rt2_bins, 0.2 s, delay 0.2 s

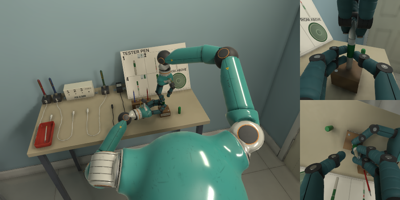R 571 -70 127, 1 -1 -100, -34 94 -1, 17, tips 0 -18 145, 12 21 147, -12 12 145. L 566 -51 71, 34 -94 -5, -94 -34 0, 8, tips 0 14 145, 12 -11 147, -12 -12 146. Base. Camera -361 136 863, 78 -10 -62, -17 -98 -6

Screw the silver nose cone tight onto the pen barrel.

0 128 130 128 128 128 210 214 128 128 128 128 123 127 128 121 127 128 128 128 128 128 128 255 128 128 128 128 128 128 128 128 128 128 128 128
